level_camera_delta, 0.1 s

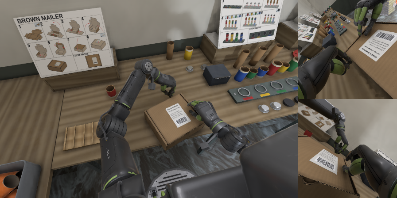R 185 581 360, -32 70 64, -32 -71 63, 8, tips 16 31 124, 15 65 126, 6 43 74, -10 40 66, -21 39 60. L 90 601 462, 10 99 -6, -99 9 -14, 0, tips 14 -47 120, 24 -53 126, 2 -48 125, -10 -42 60, -21 -40 55. Base. Camera 686, -2 81 59, 100 3 0

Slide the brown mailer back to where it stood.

R501507502499501499516t497483501i500500500m500500500r500500500l500500500 L521499491501500500500t497501500i500501500m500500500r500500499l501500500
